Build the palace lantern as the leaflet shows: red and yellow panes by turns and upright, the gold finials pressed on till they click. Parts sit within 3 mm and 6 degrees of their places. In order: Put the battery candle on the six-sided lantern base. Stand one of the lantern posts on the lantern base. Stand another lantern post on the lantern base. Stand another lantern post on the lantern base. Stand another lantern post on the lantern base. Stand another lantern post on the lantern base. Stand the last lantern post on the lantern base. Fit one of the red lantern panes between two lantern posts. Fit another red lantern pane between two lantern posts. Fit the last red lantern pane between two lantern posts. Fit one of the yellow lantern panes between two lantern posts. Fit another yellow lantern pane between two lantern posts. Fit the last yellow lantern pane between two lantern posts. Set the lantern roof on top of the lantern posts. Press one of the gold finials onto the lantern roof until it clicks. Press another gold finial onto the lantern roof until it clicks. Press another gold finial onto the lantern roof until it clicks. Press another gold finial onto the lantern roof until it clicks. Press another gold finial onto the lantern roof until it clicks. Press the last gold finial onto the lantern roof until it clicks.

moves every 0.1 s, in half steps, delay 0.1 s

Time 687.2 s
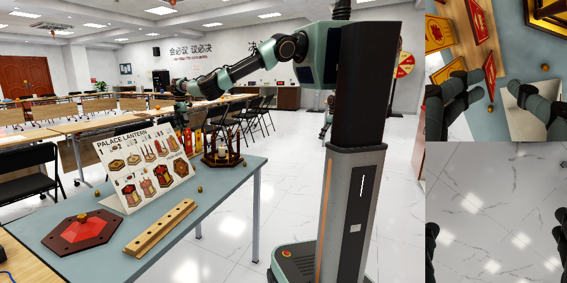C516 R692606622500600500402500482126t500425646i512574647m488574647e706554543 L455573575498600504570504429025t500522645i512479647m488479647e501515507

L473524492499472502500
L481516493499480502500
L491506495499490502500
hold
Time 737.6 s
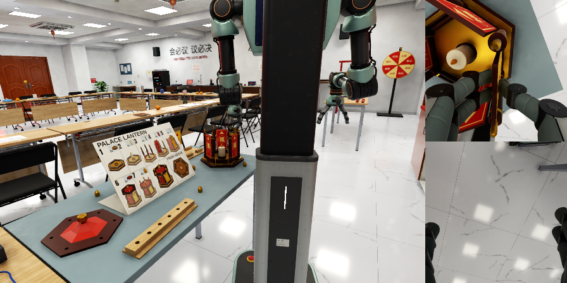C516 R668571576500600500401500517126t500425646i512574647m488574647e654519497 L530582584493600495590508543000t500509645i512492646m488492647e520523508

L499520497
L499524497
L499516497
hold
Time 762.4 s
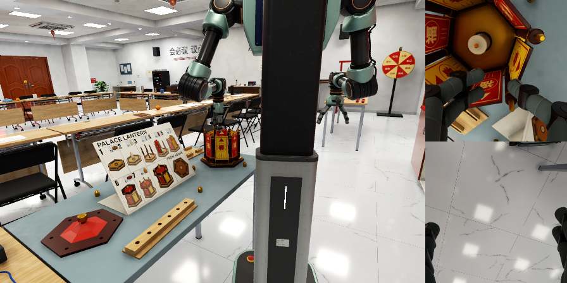C516 R668571576500600500401500517126t500425646i512574647m488574647e654519498 L507573564498600506520506402025t500522645i512479646m488479647e483514483

L480500541500458500500
L480500541500460500500
L479500543500460500500
L477500543500458500500
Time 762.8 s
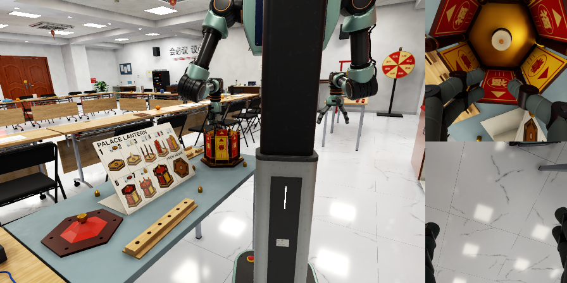C516 R668571576500600500401500517126t500425646i512574647m488574647e654519498 L503574573497600505548506412025t500522645i512479646m488479647e480515492

L478500541501460498500
L477502538501460498500
L477504536498460499500
L477504532498462499500
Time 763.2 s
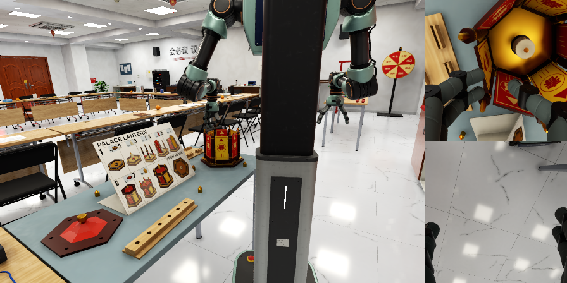C516 R668571576500600500401500517126t500425646i512574647m488574647e654519497 L498574581497600504571505430025t500522645i512479646m488479647e478515501

L482504525500468500500
L487504516500478500500
hold
L497498501
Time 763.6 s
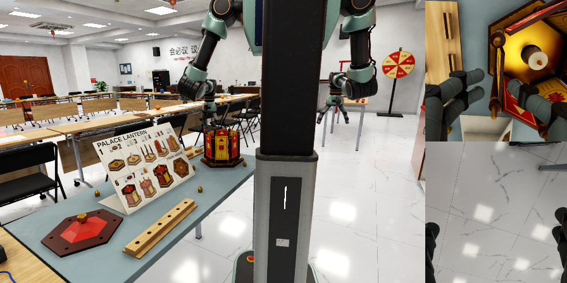C516 R668571576500600500401500517126t500425646i512574647m488574647e654519497 L494576586496600502584504446025t500522645i512479646m488479647e478515507

hold
hold
L501508498502498501500m500501500
L501518498t500496499i500503499m500504499
L501528496t500501500i500500501m500501500
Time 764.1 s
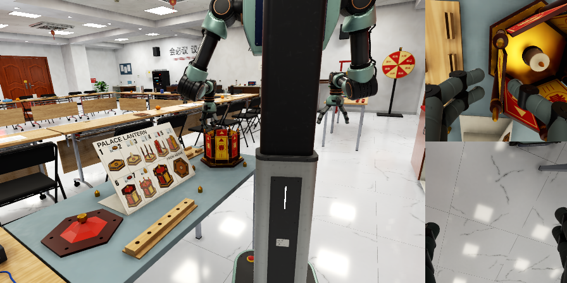C516 R668571576500600500401500517126t500425646i512574647m488574647e654519497 L494577586496600502584505446025t500522645i512479646m488480647e478515507

L501536498t500495499i500504499m500504499
L499538497t500501500i500500501m500499500
L501536498501500498500t500501501
L501522498i500499500
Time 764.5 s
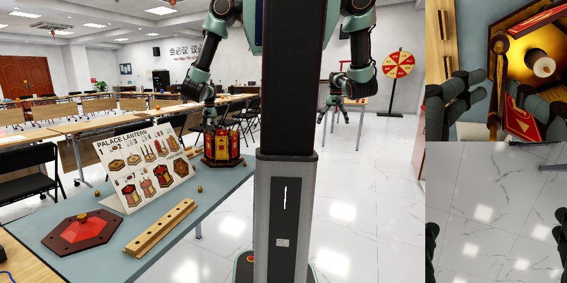C516 R668571576500600500401500517126t500425646i512574647m488574647e654519497 L494584586496600502584505446021t500519645i512481646m488482646e481516507

hold
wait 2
L499500497t500495500i500504500m500504500
hold
Lt500494500i500504500m500504500
